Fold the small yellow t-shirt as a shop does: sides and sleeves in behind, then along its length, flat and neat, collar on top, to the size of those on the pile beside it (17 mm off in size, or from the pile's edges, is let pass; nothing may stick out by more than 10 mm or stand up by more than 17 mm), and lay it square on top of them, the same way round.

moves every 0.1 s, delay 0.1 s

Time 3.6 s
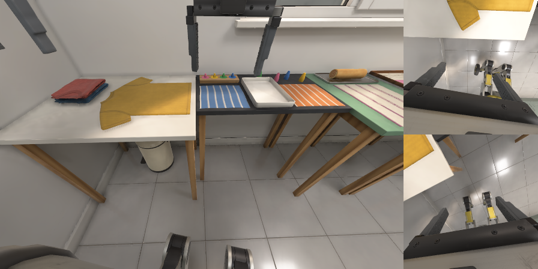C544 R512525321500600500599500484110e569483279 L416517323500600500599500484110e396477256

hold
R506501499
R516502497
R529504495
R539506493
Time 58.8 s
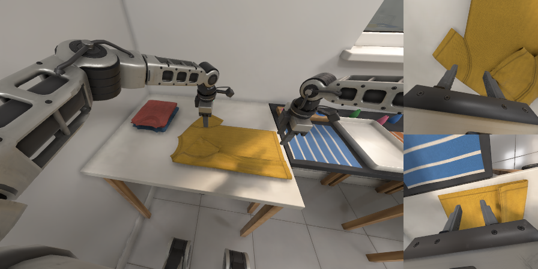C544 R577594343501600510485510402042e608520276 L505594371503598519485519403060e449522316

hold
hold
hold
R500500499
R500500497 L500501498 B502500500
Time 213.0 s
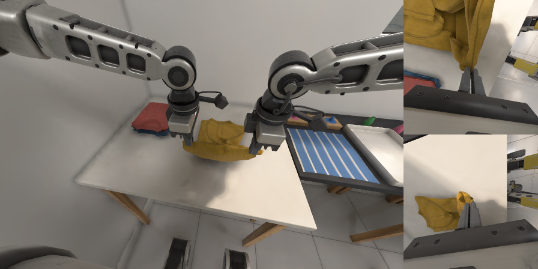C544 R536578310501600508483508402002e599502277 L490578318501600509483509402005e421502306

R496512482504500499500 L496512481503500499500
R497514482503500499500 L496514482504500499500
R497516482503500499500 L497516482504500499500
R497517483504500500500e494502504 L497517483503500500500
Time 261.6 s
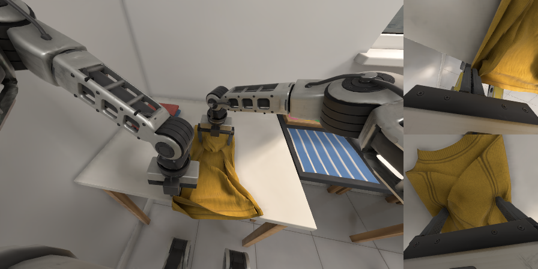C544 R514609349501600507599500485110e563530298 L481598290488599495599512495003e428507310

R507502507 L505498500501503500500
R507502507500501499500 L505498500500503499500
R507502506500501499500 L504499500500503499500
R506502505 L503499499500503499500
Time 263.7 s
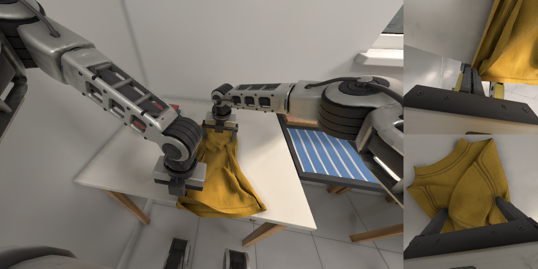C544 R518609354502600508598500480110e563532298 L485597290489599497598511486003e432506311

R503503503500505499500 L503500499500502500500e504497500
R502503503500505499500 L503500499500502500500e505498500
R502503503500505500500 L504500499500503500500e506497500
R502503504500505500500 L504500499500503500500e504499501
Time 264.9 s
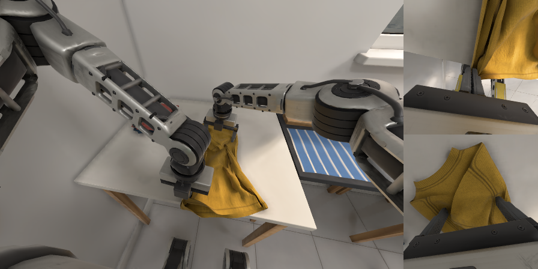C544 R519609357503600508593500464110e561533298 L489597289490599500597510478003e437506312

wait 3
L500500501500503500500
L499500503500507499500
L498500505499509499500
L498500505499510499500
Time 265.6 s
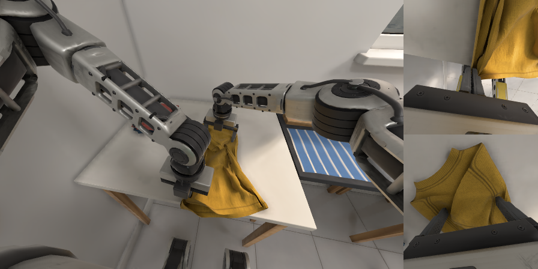C544 R519609357503600508593500464110e561533298 L489597290491600501595509472003e436506312

L499500505500511499500
L499500506500512498500
R501503501500502500500 L498501507500513498500
R501503501500503501500 L498501506500513498500
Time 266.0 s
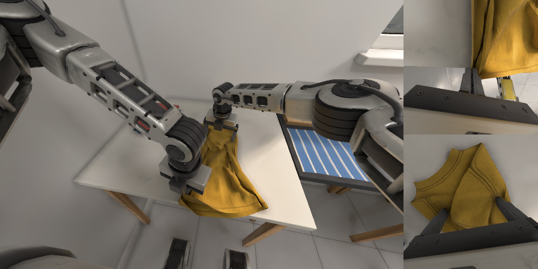C544 R519609357503600508593500464110e560533298 L488597292493600501590507456003e432507311

R501503501500504501500 L499501505499514498500
R502503502500504501500 L499500505499515498500
R501503502500504500500 L499501505500515498500
R501503502500504500500 L498501505500515498500
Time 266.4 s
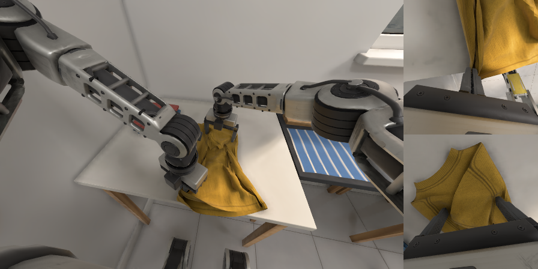C544 R520609357503600508591501459110e560533298 L488598294496600502579504438003e429508311

R501503502500504501500 L498501504500515500500e499497498
R501503501500504501500 L499501503501515502500
R502503501500504501500 L499501503502515503500
R501503502500503501500 L499501503502515503500
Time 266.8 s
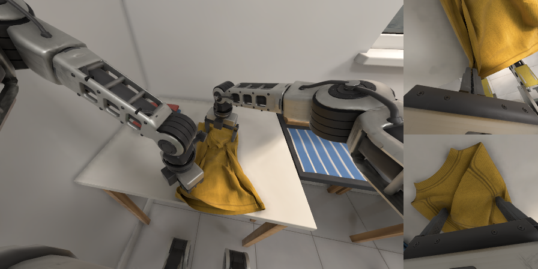C544 R520608358503600507589501454110e560533298 L487598296496600504563505422003e429506311

R501503502501504501500 L499501503501514502500
R501503502501504501500 L499501503501514502500
R501503502500504501500 L499501502501513502500
R501503502500504501500 L499501501501512502500
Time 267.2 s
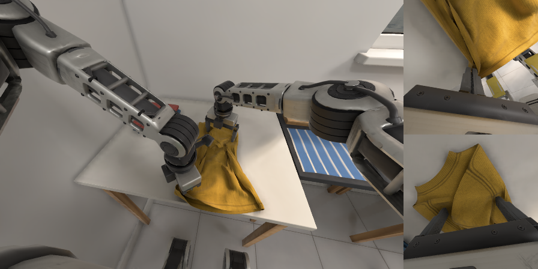C544 R521608359503600508586501449110e559533298 L486598297494600507545509411003e431506311

R501503502501504501500 L499501501501511502500
R501503502501504501500 L499501501501511502500
R501503502500504501500 L500501501501510502500
R501503501500503501500 L500501501501507501500
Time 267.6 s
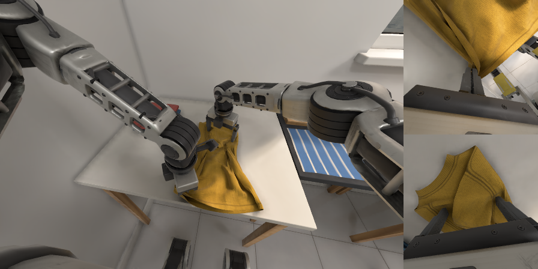C544 R521608360503600507583502444110e559534298 L486599297492599509529511405003e432506311

R500503501 L500501500501504501500
R500503501501501501500 L500500500500502500500
hold
hold
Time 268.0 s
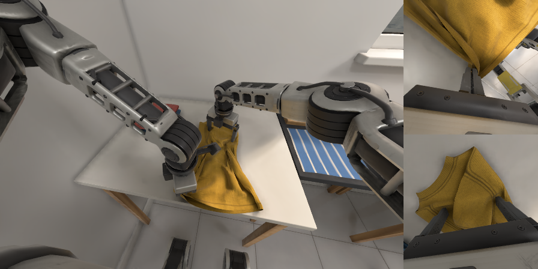C544 R521608360503600507582502443110e559534299 L486599298492599510524512404003e432506311

hold
hold
L502500499501501501500
L504499498501502501500
L506499497502504501500
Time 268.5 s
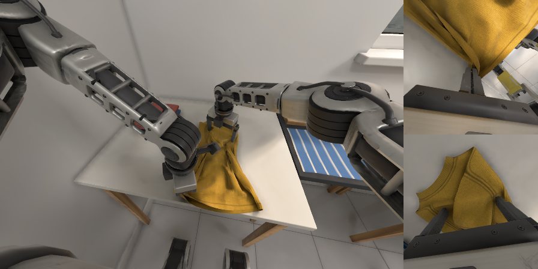C544 R521608360503600507582502443110e559534298 L487599297492599511523513404003e434506311

L507499496502505501500
L508499495502505501500
L509499495502505501500
L509500496502505502500e519495500
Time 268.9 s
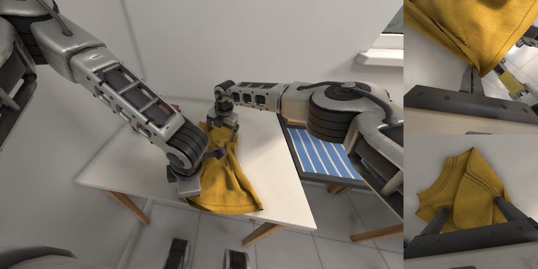C544 R521608360503600507582502443110e559534298 L490598296491598515517516403003e440505312

L510500496503505502500
L510500496503506501500
L510501495503506501500
L510503495503506501500
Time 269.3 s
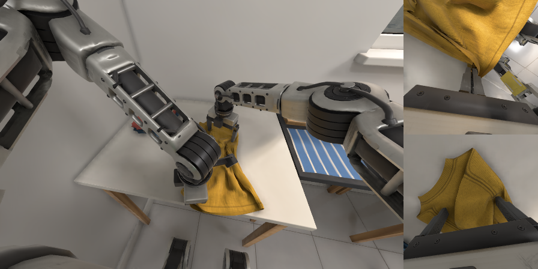C544 R521609360503600507582502443110e559534299 L494598294490598520508521403003e448504312

L511504495504506501500
L510505496504505501500
L510506496504505500500
L509507497503505500500
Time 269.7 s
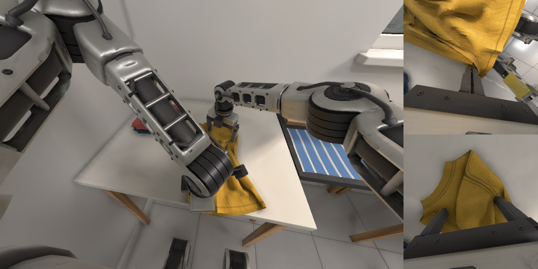C544 R521609360503600507582502443110e559534298 L498600292491596526501526404003e457505311

L508507497503505501500
L507507497504504500500
L507507498504504500500
L506506498504503500500
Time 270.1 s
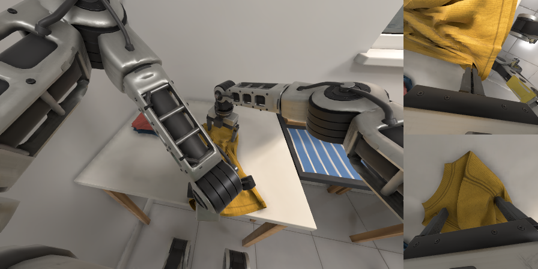C544 R521609360503600507582502443110e559534299 L502603290492594532494532405003e464507311

L505506498503502500500
L504506499503502499500
L503506499503502500500
hold
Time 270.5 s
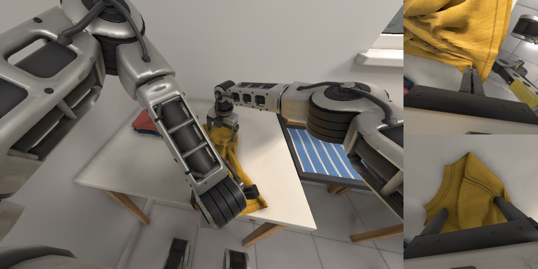C544 R521609360503600507582502443110e559534298 L504606290494593537491536407003e469510310

hold
hold
hold
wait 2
L498499502499498499500
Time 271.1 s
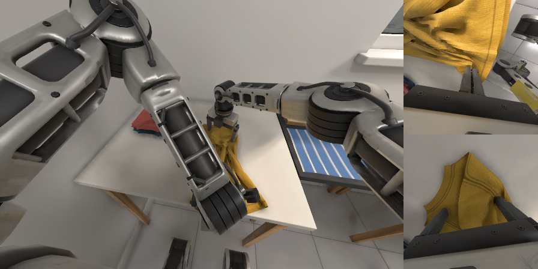C544 R521609360503600507582502443110e559534299 L504606290493592538491537408003e469510310

L495497504497496499500
L493495505496494499500
L493494505496493499500
L492495505496493498500
